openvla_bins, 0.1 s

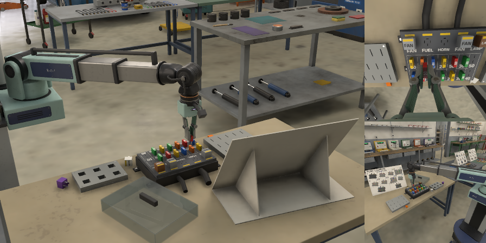R 28 48 1524, 2 90 43, -88 22 -42, 8. Base. Camera 812, -2 -91 -42

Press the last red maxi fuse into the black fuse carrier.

111 131 120 128 128 128 0 128 128 128
